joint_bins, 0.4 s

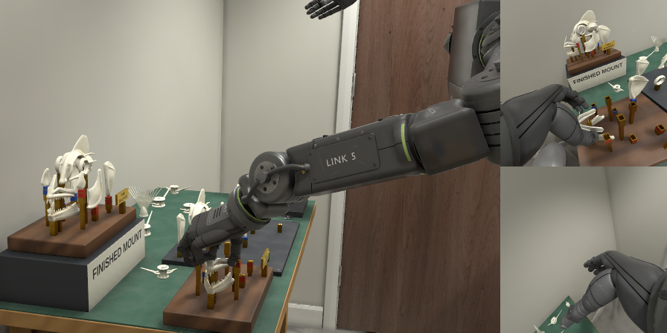R joints 43 132 -26 128 91 -37 119, 426 -404 498, 72 45 -53, 47 -88 -11, 81, tips 13 -10 103, 18 89 104, 3 90 105, -11 90 102, -24 88 86. L joints 46 78 -71 104 65 -24 48, 503 331 90, 7 -40 -91, -100 -9 -3, 41, tips 13 -12 105, 20 -66 106, 5 -66 105, -8 -34 54, -18 -34 48. Torso joints 766. Base. Camera 306 1133 424, 17 -96 -22, -98 -19 3

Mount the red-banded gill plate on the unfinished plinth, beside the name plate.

128 128 128 128 128 128 128 255 128 128 128 128 128 128 128 128 128 128 128 128 128 128 128 136 130 134 137 130 113 132 127 128 128 128 128 128 128 128 128 128 128 128 129 128 128 129 128 128 128 128
